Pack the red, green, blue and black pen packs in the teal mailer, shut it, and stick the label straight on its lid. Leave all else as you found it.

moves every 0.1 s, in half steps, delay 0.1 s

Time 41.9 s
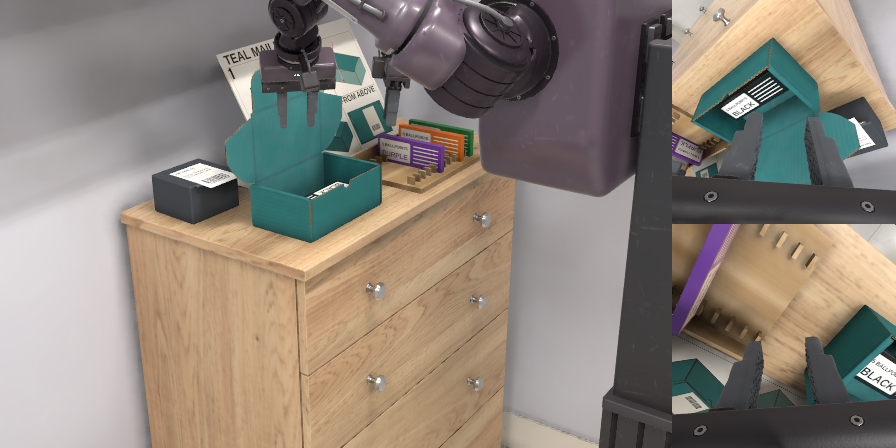C523 R527639705489599500499500400032e600551674 L484612616494591542401500487032e476522517

R562504584502550499500e501510502
R564510585502544499500e488510500
R563518586500540500500e476516499
R562526584500534500500e464528500
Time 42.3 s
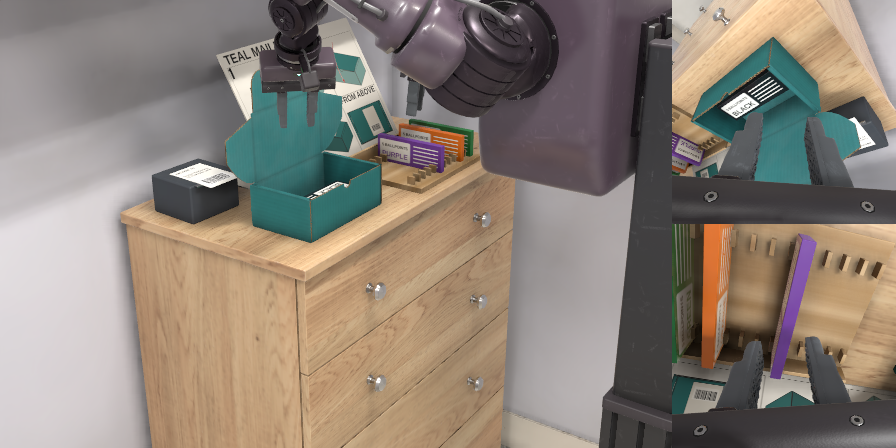C523 R540641725490599504463500407032e603553674 L484612616494591542401500487032e476522517

R557528577500528500500
R547526562500522500500
R536518544502516499500
R519506521
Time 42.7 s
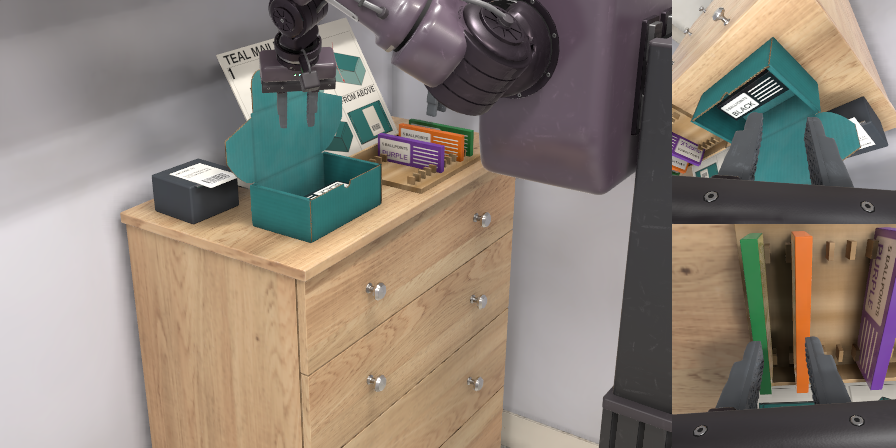C523 R553648744491599505442499419032e591562673 L484612616494591542401500487032e476522517

hold
hold
hold
hold
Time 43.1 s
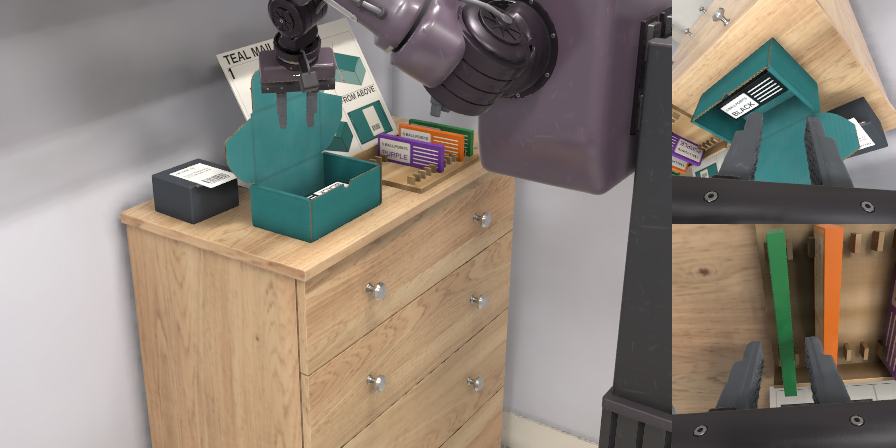C523 R554648746492599506440500420032e589563673 L484612616494591542401500487032e476522517

hold
R502498489
R503496486
hold
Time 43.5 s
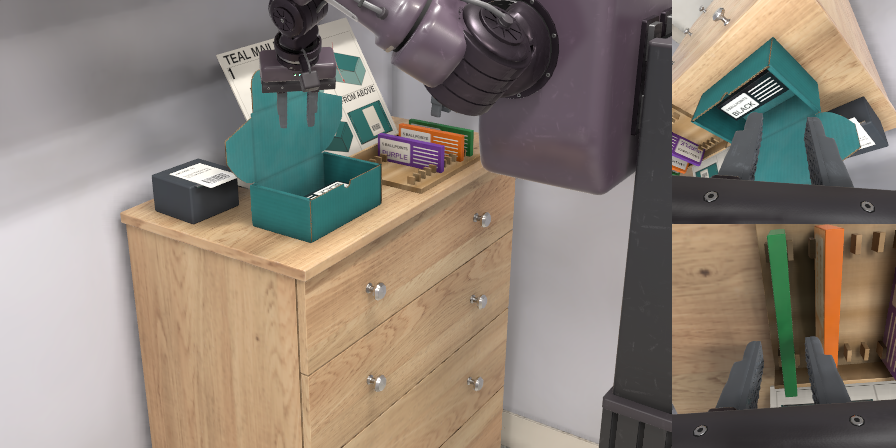C523 R555648746491599506440500420032e590563673 L484612616494591542401500487032e476522517

hold
hold
hold
R502522492
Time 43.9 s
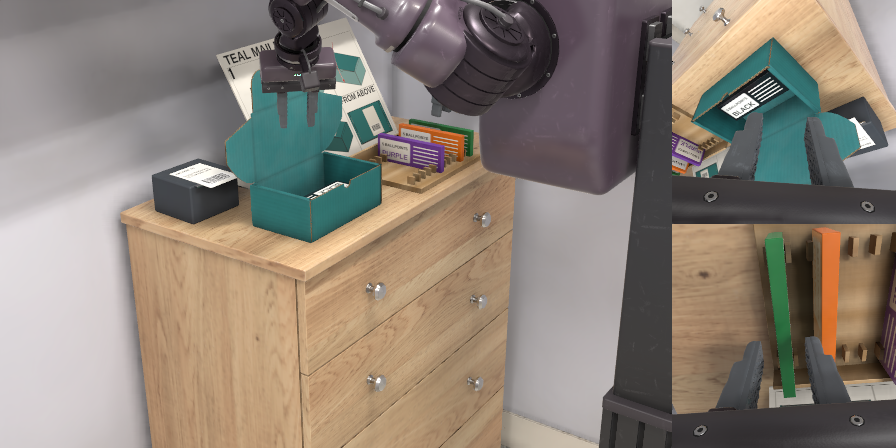C523 R555648745491599506440500420032e592562673 L484612616494591542401500487032e476522517

R502544492500502500500
R502546492
R502534492
R503518493
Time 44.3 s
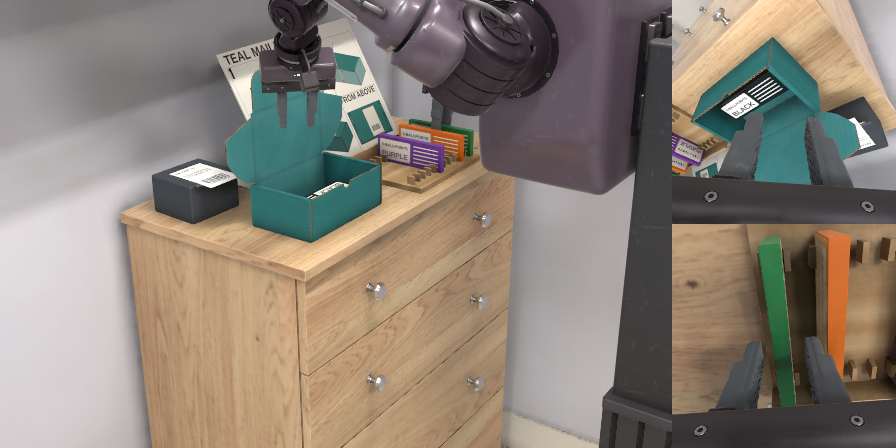C523 R555657745492599506439499420032e589567672 L484612616494591542401500487032e476522517

hold
hold
hold
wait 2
R502496492502500499477
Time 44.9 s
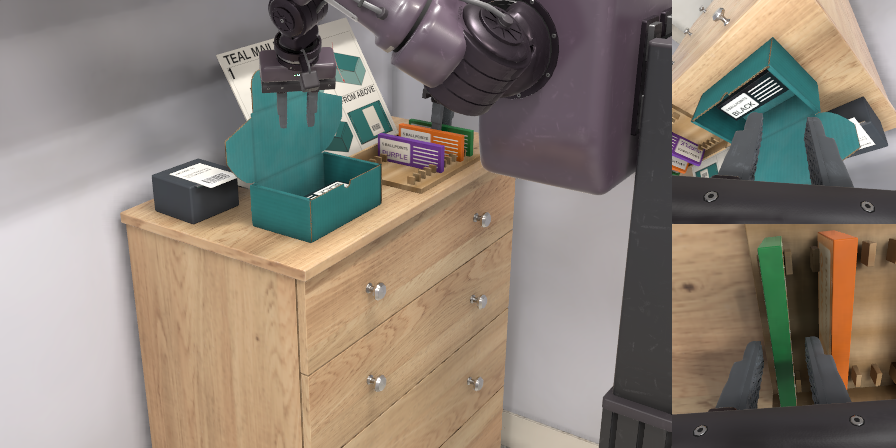C523 R555659745492599506439499420032e588569672 L484612616494591542401500487032e476522517

hold
R503496491
hold
hold
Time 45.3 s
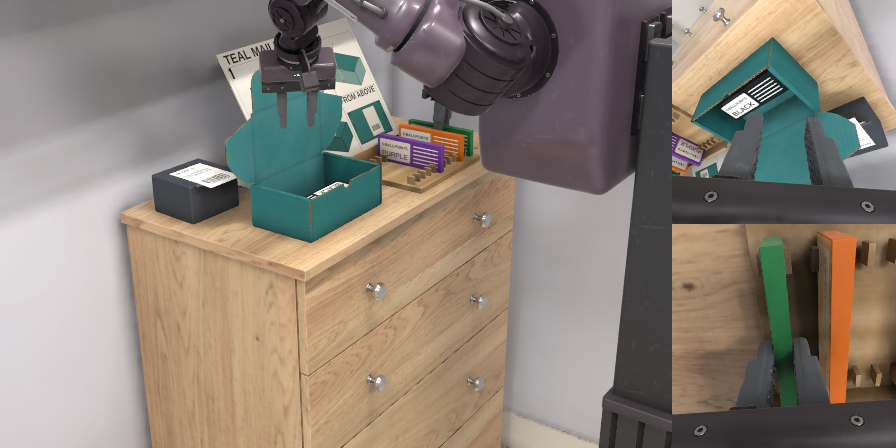C523 R555658745492599506440500420012e589569672 L484612616494591542401500487032e476522517

hold
R502478492
R503446491
R499418484503496501500
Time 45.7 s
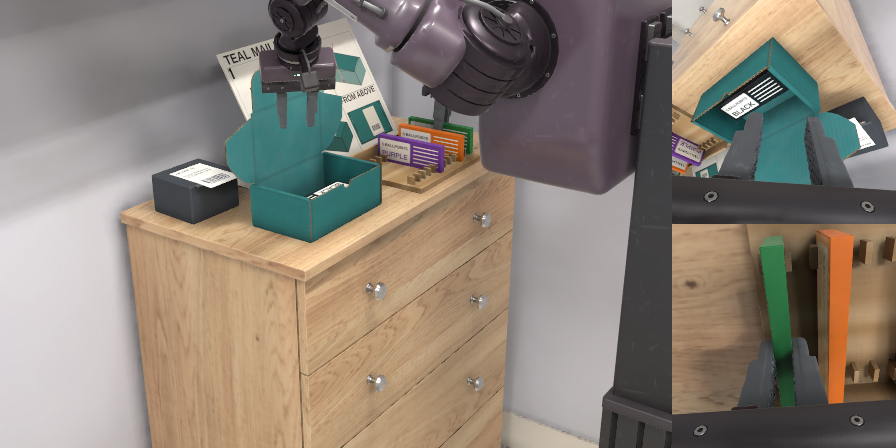C523 R555655745492599506440500420012e589568672 L484612616494591542401500487032e476522517

R491404472503490501500
R479420449506480501500
R460458424508466502500
R447486408510456501500e548484500
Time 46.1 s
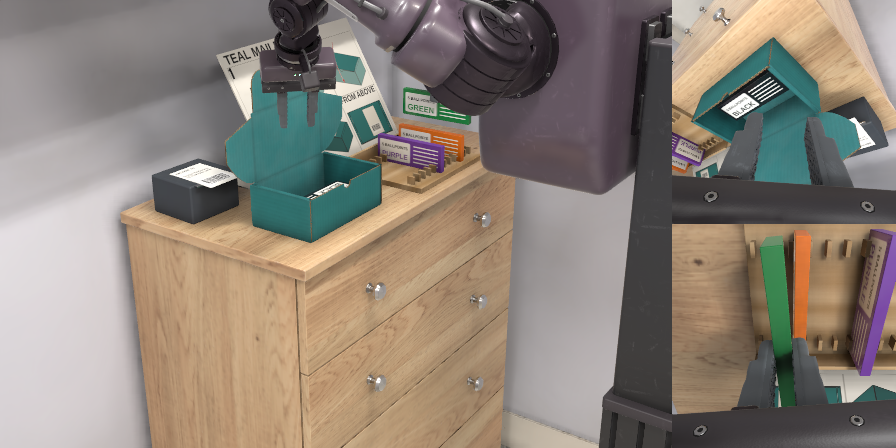C523 R551638738490599509449503414012e602556675 L484612616494591542401500487032e476522517

R439496402513452501500e528486499
R434496398513450501500
R430496400513448501500
R430496403514448503500
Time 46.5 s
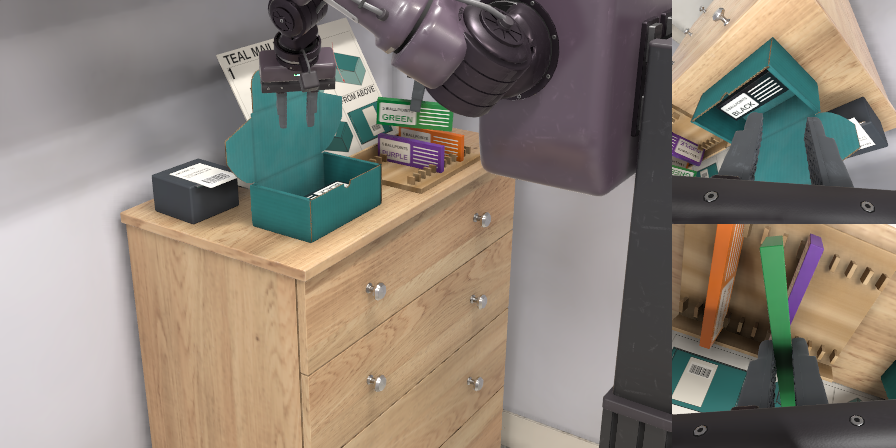C523 R537637717485598515484512402012e612553674 L484612616494591542401500487032e476522517

R428496404514450503500
R428496404513450501500
R426496405513450501500
R427496406513450501500
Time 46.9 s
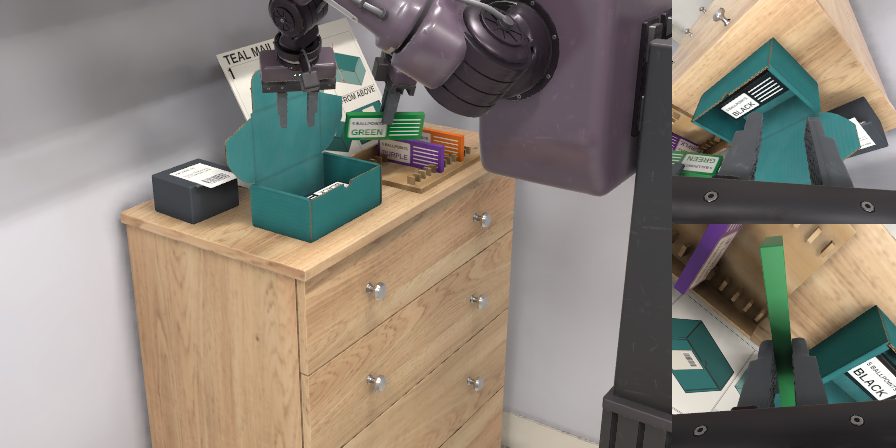C523 R521637697478596518522523405012e609552674 L484612616494591542401500487032e476522517

R426496408513450501500e443488494
R426494405514450503500
R426494405514450503500
R432496410511452502500
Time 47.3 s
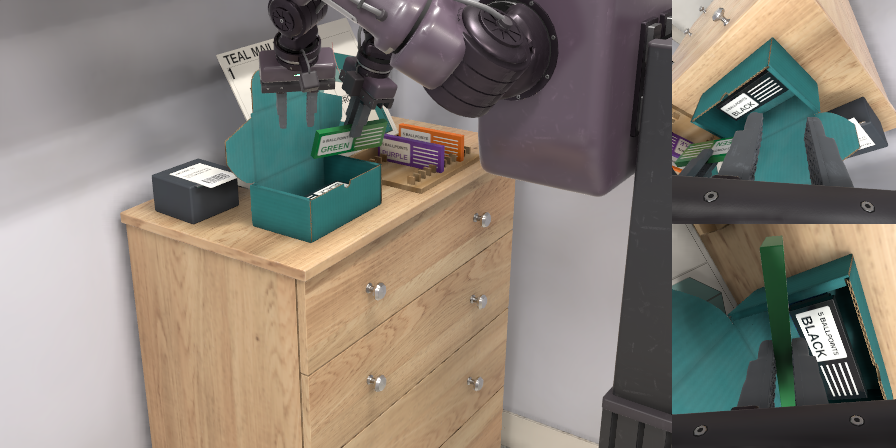C523 R502636674469593517559533426012e594550673 L484612616494591542401500487032e476522517

R441496424510458501500e441490483
R459496443508470502500
R480496470504486502500
hold
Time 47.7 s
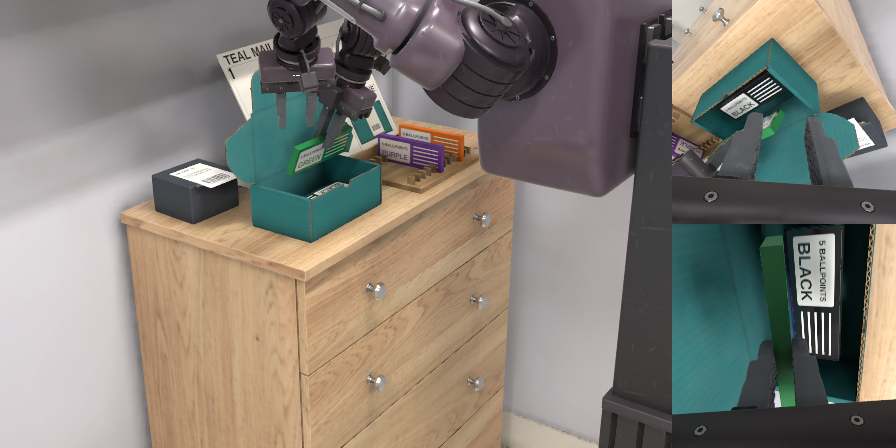C523 R492636662464592515574538444012e586548670 L483612616494591542401500487032e476522517

hold
hold
hold
R500498500
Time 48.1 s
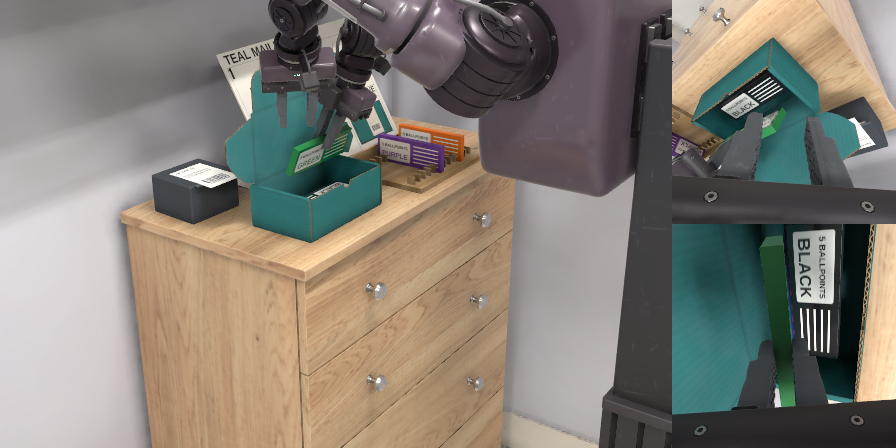C523 R492636662464592515574538444012e586549670 L484612616494591542401500487032e476522517

R499498503
R499498503
hold
hold
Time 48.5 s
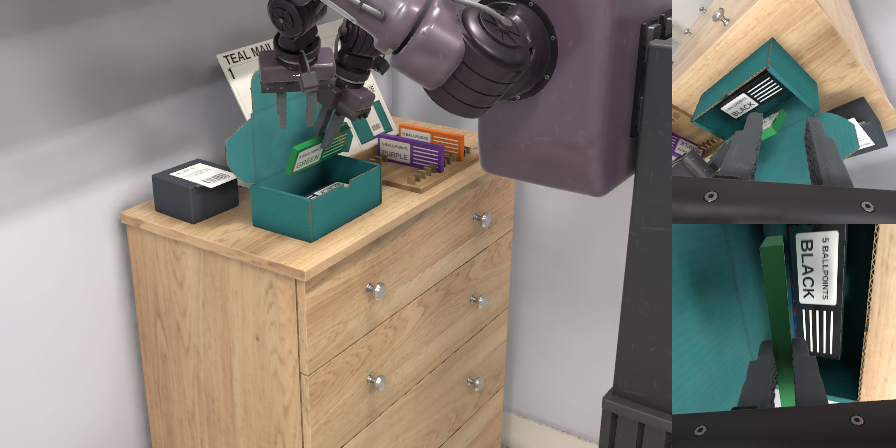C523 R492636663464592515574538444012e586549670 L483612616494591542401500487032e476522517

R498534504
R492566510
R494568509
R495550503500498500500
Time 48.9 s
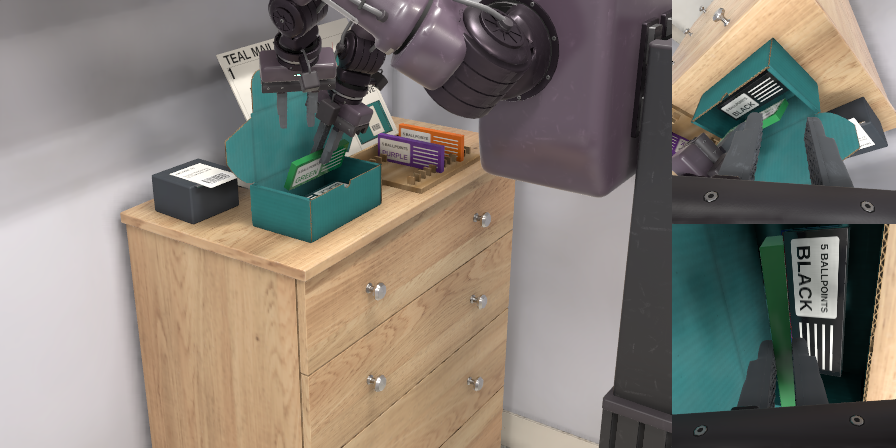C523 R490647664464592515574537444012e583554670 L483612616494591542401500487032e476522517

R500528500
hold
hold
hold
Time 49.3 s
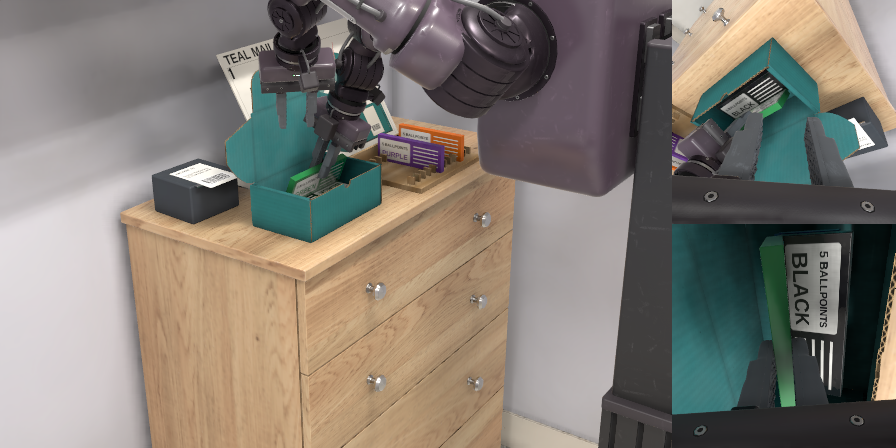C523 R490651665464592514574537444012e582556670 L484612616494591542401500487032e476522517

R501498497500500500520
hold
hold
hold
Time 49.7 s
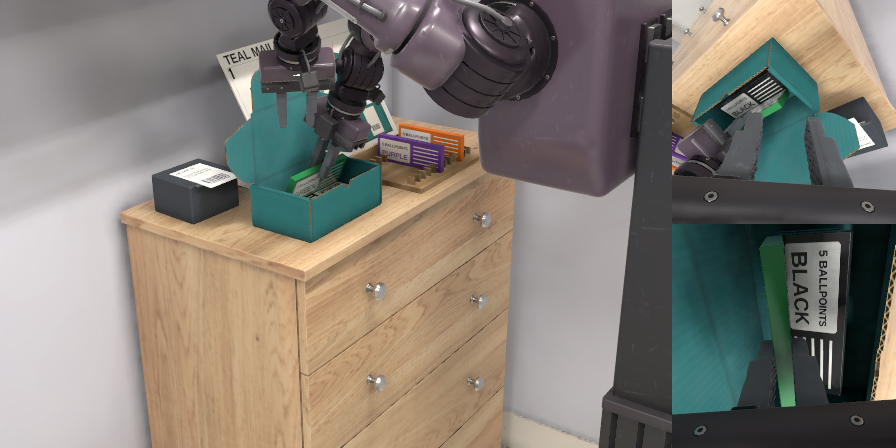C523 R490651665464592514574537444012e582556670 L483612616494591542401500487032e476522517

R503498498
hold
R503498498499500498500
R509502492490502488500
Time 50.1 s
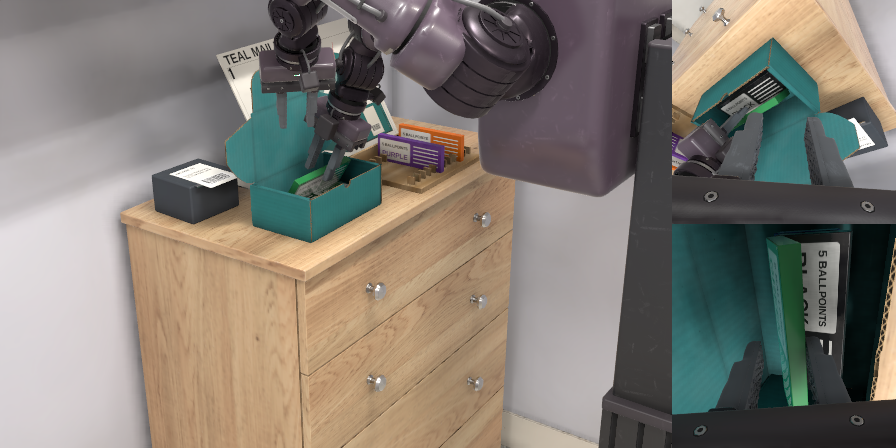C523 R490651664465593514574537444032e582556670 L484612616494591542401500487032e476522517

R516508485479502475500e460494483
R520514482479500471500e456498481
R520514482481500474500
R521510481484500479500
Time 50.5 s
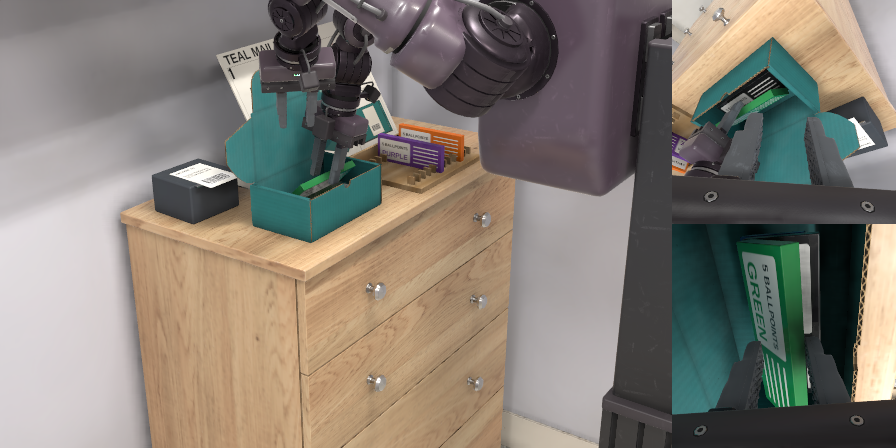C523 R493653662481598501578516440032e577556668 L483612616494591542401500487032e476522517

R517498486487500484500 L500500500502502499500
R512466492 L487506509509508499500
R508436502 L469514518518514498500
R518424524497504502500 L460520523524518496500
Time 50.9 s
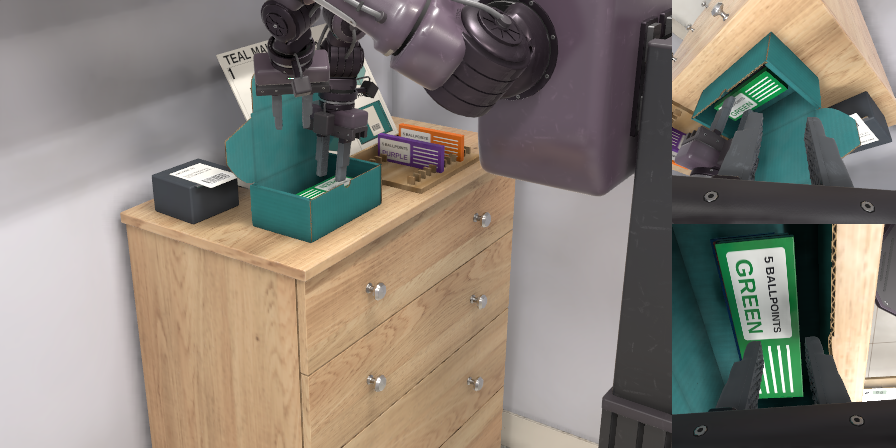C523 R496649660490599494579504439032e573555666 L481613618497589546400501491032e475523516

R535428551492508505500 L454522525528520496500
R551446574487510509500 L455522527528522496500e472564475
R559466588486512511500 L456520528527522497500e475566480
R564476595486512511500e569500517 L456520528528522499500e481558493
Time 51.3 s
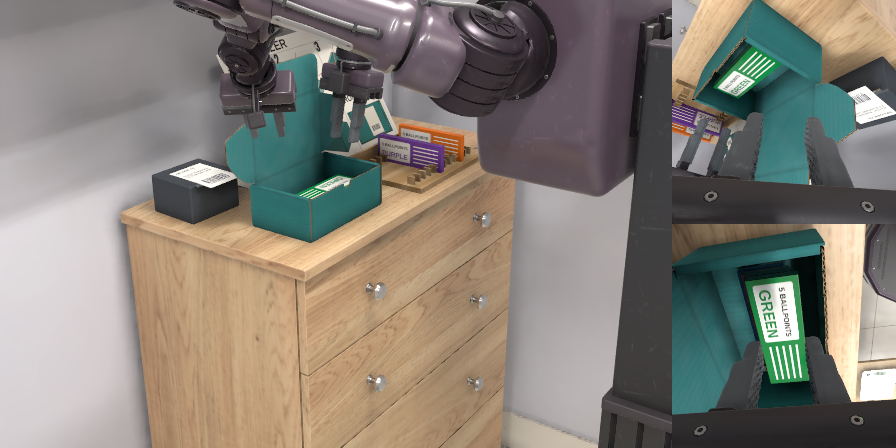C523 R504636672484598487575504434032e586550670 L471618624508578562400505507032e469535510

R561478594486512511500e555502512 L455520527528522499500
R554476594484512513500e538502507 L456520524528520496500
R544480593485512510500 L456520521528520496500
R508486586488512510500 L457518518524518496500
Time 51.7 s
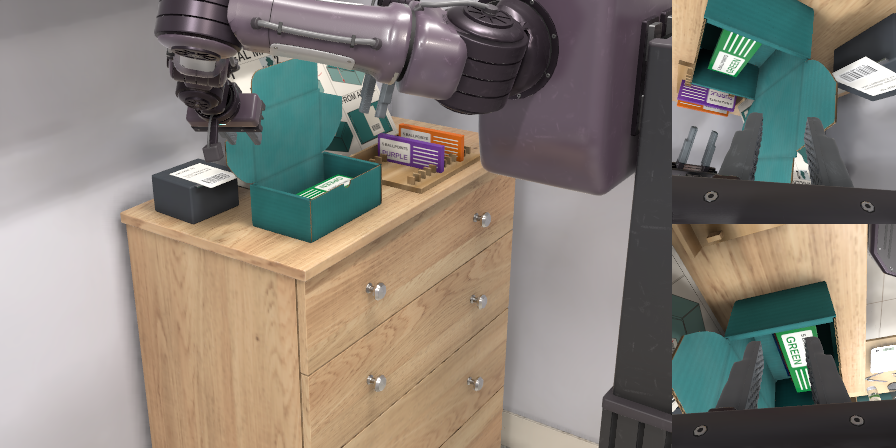C523 R517631694474594478568502427032e600550674 L461623630521563575403504524032e466546509

R474496577491510508500 L462514518522518498500
R449502554492506505500 L471518526521516499500
R430504517495506503500e393514471 L486530540518512498500
R427506483498504504500e423516474 L501532549512508497500
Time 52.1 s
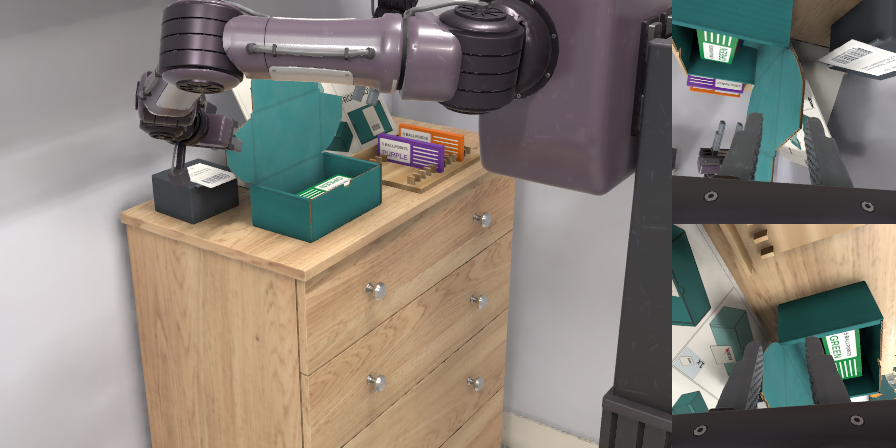C523 R510631709467590473563500423032e587552671 L453628637533550580407500537032e464557514

R450504463e460514486 L514526543
R475502461 L521514532
R495498477 L516504514
L506500501
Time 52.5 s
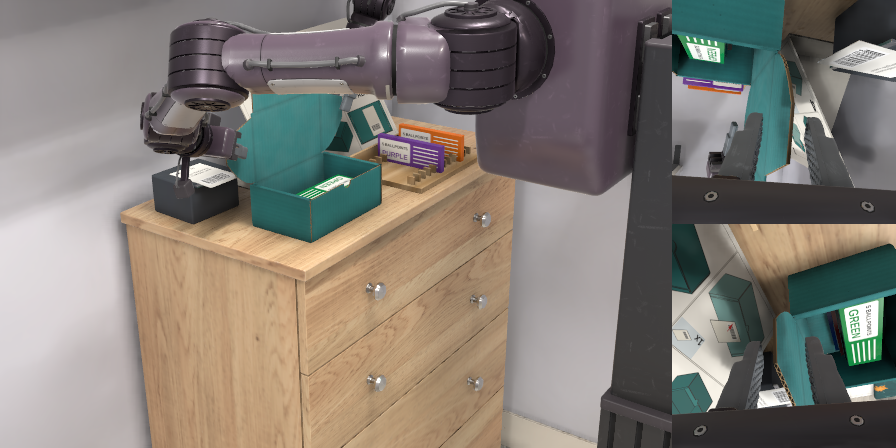C523 R499632703466590472563500422032e579554669 L455633645535547581408500540032e465565524

hold
hold
hold
hold
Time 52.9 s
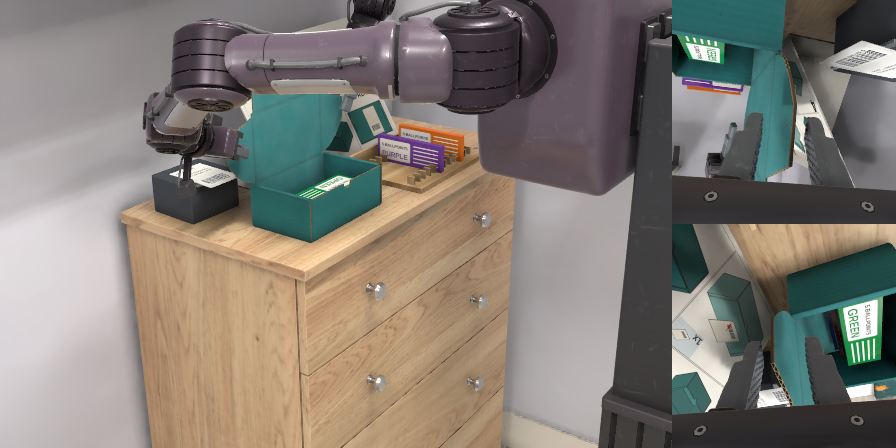C523 R499632704465590472562500422032e579554669 L455633646535547581408500539032e465565525

R506500491 L504496495
hold
R505500492
hold
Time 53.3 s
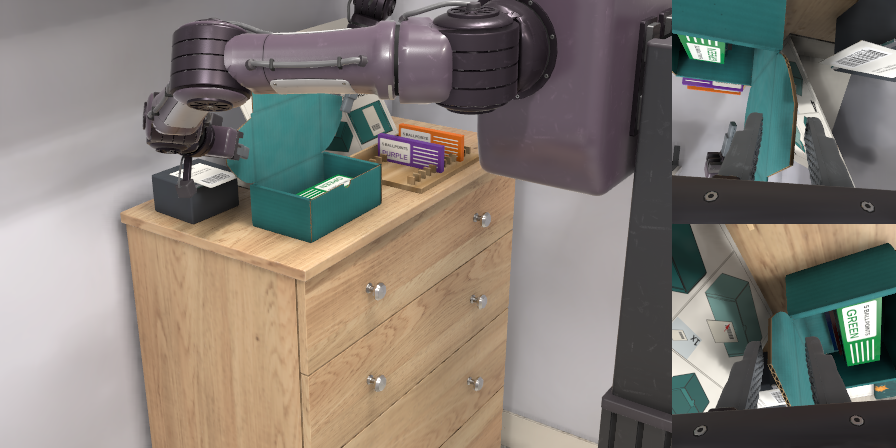C523 R500632703465590472562500422032e580554669 L455633645535547581408500539032e465565525

L501498497
R502498496500500500496 L502498496500500500496
hold
hold
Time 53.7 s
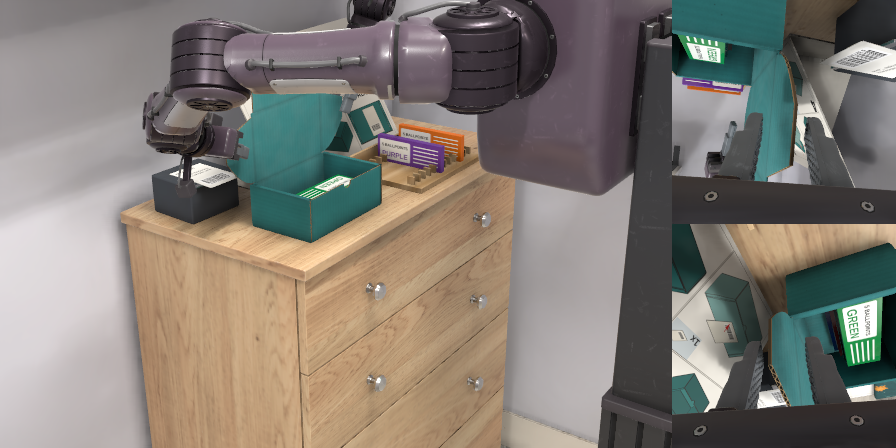C523 R500632703466590472562500422032e580554669 L455633645535547581408500539032e465565525

hold
R504498495500500500496 L501498497501500502496
hold
R503498493500500500496 L501498497500500500496
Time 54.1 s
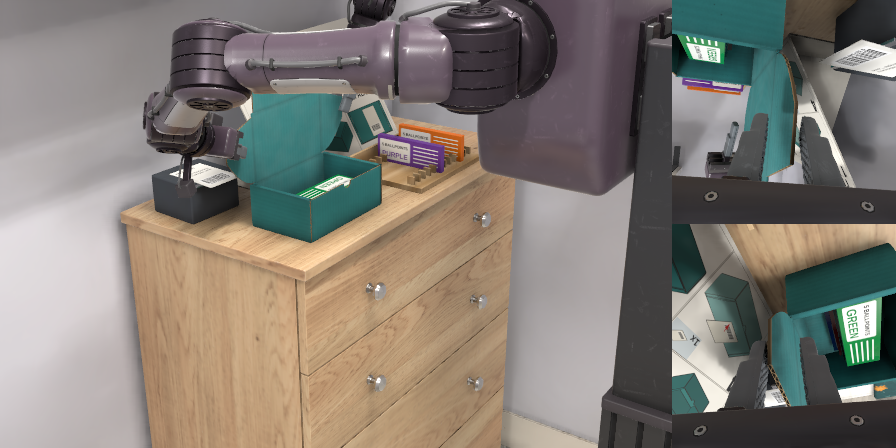C523 R500632703466590472563500422024e580554669 L455633645535547581408500539023e465565524

hold
R504498495500500500496 L502498496500500500496
hold
R502498496500500500496 L502498496500500500496
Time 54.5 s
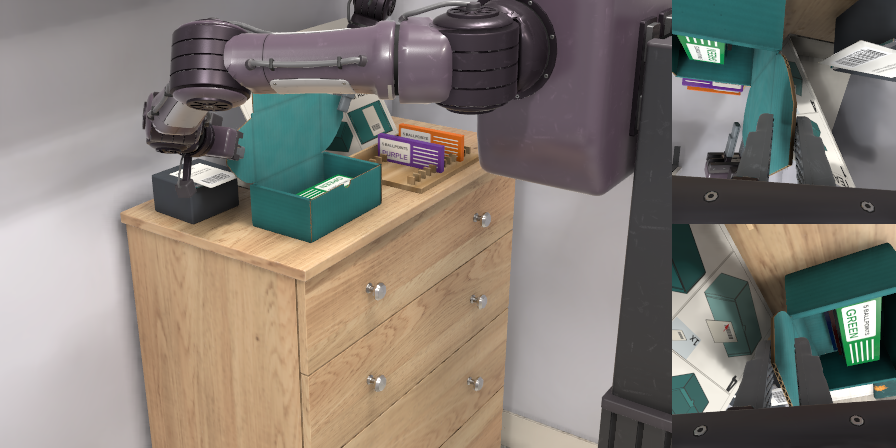C523 R500632703466590472563500422016e580554669 L455633645535547581408500539015e465565524

hold
R503500493500502500497 L502498499500500500497
hold
R504500495500500500497 L503498498500500500497
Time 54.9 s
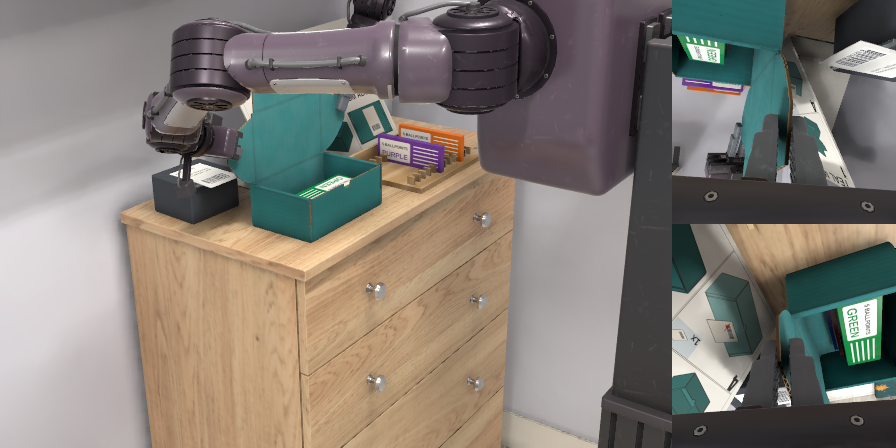C523 R500632703465590472562500422008e580554669 L455633645535547581408500539008e465565524

hold
R503498498502500499497 L500498496500500500497
L500498496
hold
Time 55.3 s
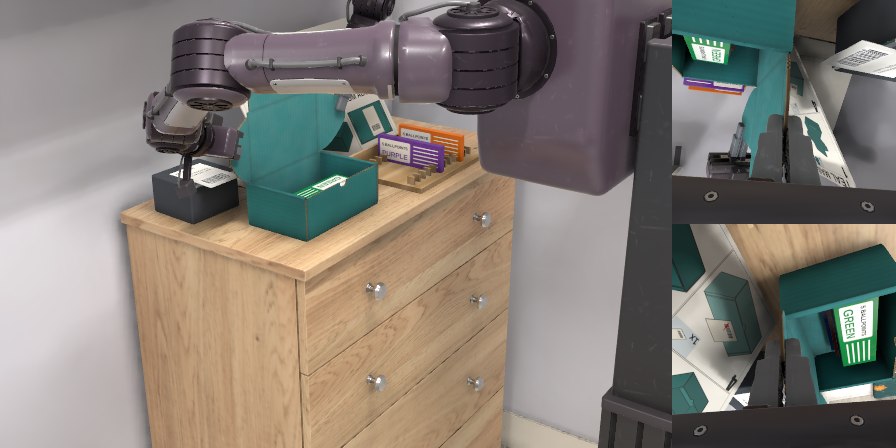C523 R499632703466590472563500422002e579554669 L455633645535547581408500540002e465565525

R507498493500502500505 L505498492500498500505
R511498491502500499500 L510498489
R511496488 L513498487
R510496486 L513498487500498500500
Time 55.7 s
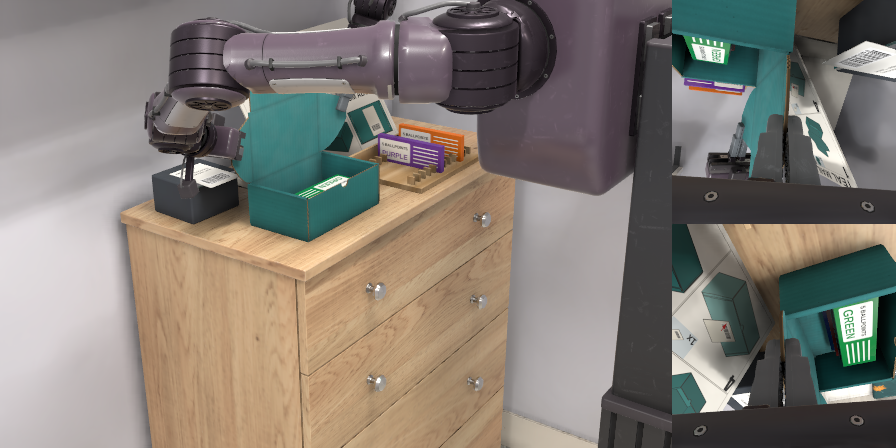C523 R500632702466590472563500422002e581554669 L457633645535547581408500539002e465565524

R510498486500510500500 L512498490500488500500
R510498486500522500500 L515498493500478500500
R511498483500532500500 L517498494500470500500e498494478
R510498482500536500500 L519498492500464500500
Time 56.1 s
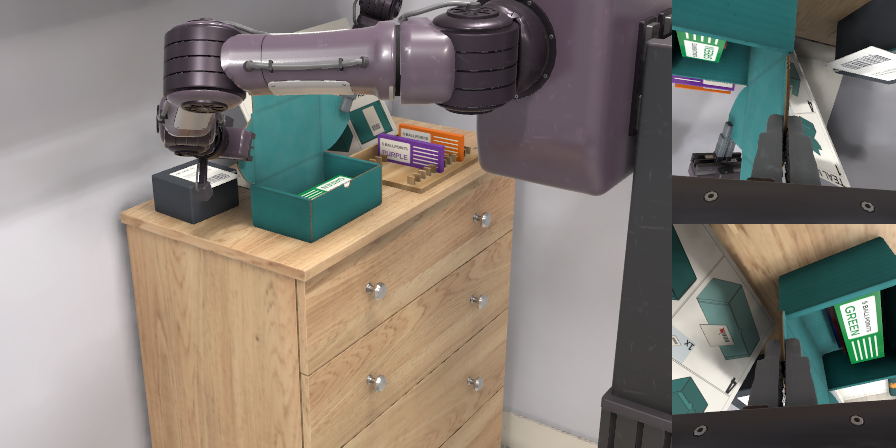C523 R502632700463590476554500416002e588554672 L459633643525547585404500528002e464564519

R509498480500538500500 L519498497500462500500
R507496478500542500500 L518498498500460500500
R505498478500544500500 L519498500500458500500
R505498478500544500500 L520500501500456500500e501510516
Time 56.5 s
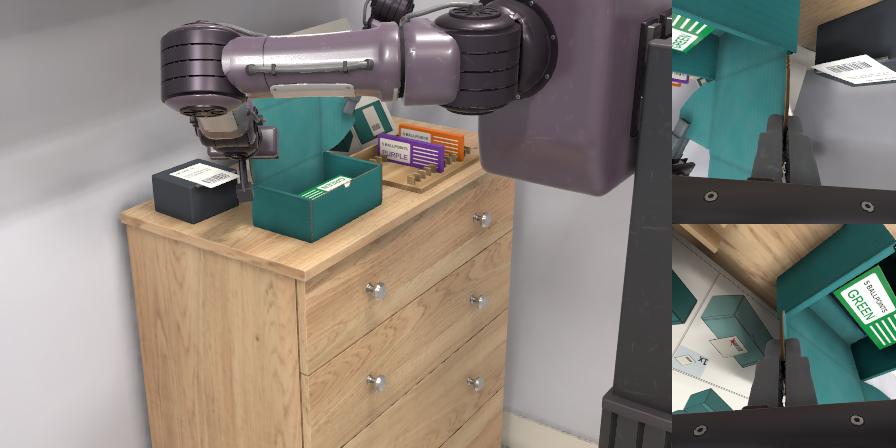C523 R504632696458590489525500403002e601557674 L463633642498547588400500497002e464564513

R504498476500546500500 L521500503500454500500e502510532
R501498476500548500500 L522500505500452500500e504518543
R499498477500550500500 L522500507500452500500e508526557
R496498476500552500500 L523500509500450500500e511536564
